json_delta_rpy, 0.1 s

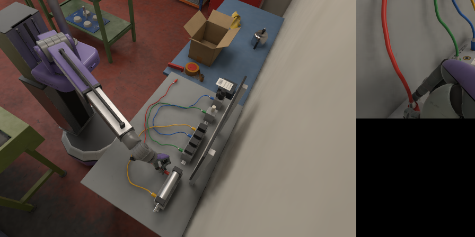R 828 -274 54, 58 -40 -71, 10 90 -42, 0, tips 15 37 122, 15 65 123, 6 36 87, -8 32 78, -18 32 70. Base. Camera 927 -568 1126, -13 50 -86, 91 40 10

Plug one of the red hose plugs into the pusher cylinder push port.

{"arm": {"thumb": {"thumb_x": 1.1, "thumb_y": 6.7, "thumb_z": -5.3}, "index": {"index_x": 2.2, "index_y": -7.6, "index_z": -4.3}, "little": {"little_x": 1.1, "little_y": 0.0, "little_z": -0.2}}}
